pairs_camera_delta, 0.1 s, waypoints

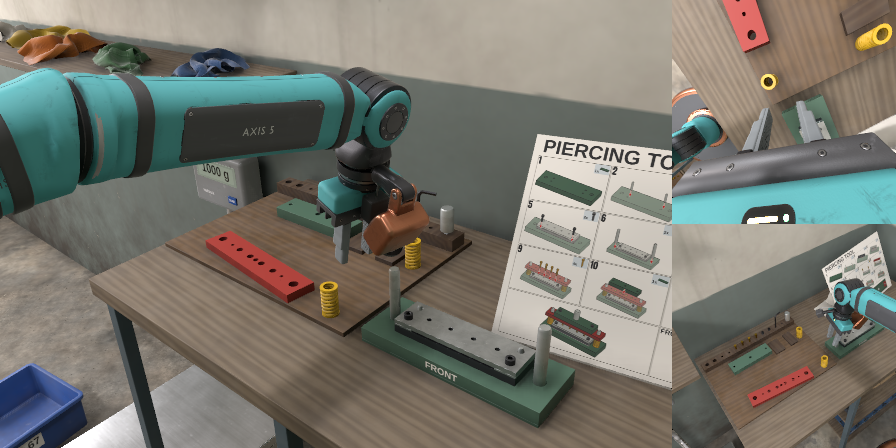R 27 36 897, -6 80 60, 83 -29 47, 35. Base. Camera 572, -6 -89 -45

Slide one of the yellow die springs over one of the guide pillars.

position x=-37 y=+17 z=+33 rotation rx=-8.6 ry=+2.7 rz=-5.3 grip=+5 | base forward=+1 left=+0 turn_left=+0.0
